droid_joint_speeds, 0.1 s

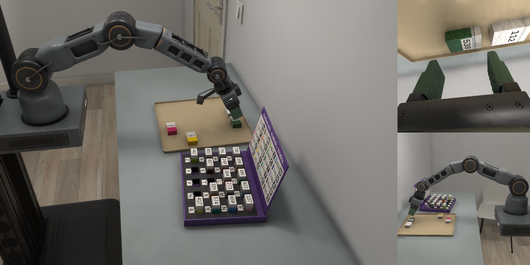R joints 4 60 61 7 35 -11, 731 -32 76, 41 4 -91, -5 100 3, 65. Torso joints 525. Base. Camera 383 -1138 804, 15 79 -59, 98 -18 2

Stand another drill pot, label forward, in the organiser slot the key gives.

[-0.02, 0.13, -0.15, -0.02, 0.02, 0.03, 0.30, 0.000, 0.000, 0.000, 0.00]
